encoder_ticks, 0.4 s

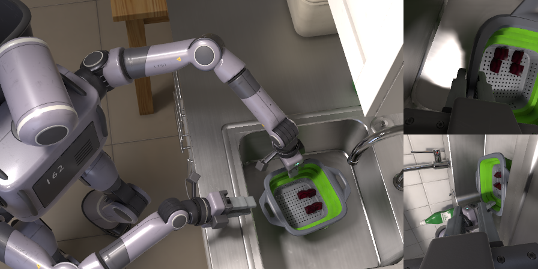R joints 86 -1 -79 72 -128 38 -63, 573 186 988, 57 72 -40, -16 -38 -91, 24. L joints -64 144 30 66 -56 51 -108, 589 412 820, 23 6 -97, 86 -49 17, 17. Torso joints 268. Camera 786 -345 2480, -25 37 -89, 81 58 1
3024,2040,1145,2866,591,2478,1330,24,1319,3682,2388,2795,1415,2629,825,17,268

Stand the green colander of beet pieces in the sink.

3022,2040,1144,2865,592,2476,1328,24,1319,3695,2358,2848,1314,2558,922,0,270
